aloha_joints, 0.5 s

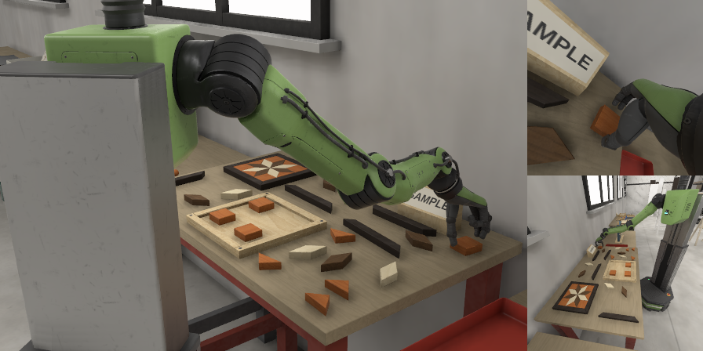R joints 31 33 49 -57 33, 558 -561 35, -12 -12 -99, 67 -74 1, 65, tips 15 7 125, 24 87 125, 6 87 126, -10 40 66. Torso joints 812. Base. Camera -826 -476 683, 90 27 -34, 27 -96 -4
[0.549, 0.579, 0.848, -0.993, 0.569, 0.68, 0.015, 0.007, 0.125, 0.024, 0.087, 0.125, 0.006, 0.087, 0.126, -0.010, 0.040, 0.066, 0.812, 0.000, 0.000, 0.000]

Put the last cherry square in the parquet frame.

[0.563, 0.568, 0.774, -0.927, 0.569, 0.68, 0.015, 0.006, 0.125, 0.024, 0.088, 0.125, 0.006, 0.087, 0.126, -0.010, 0.040, 0.066, 0.812, 0.000, 0.000, 0.000]
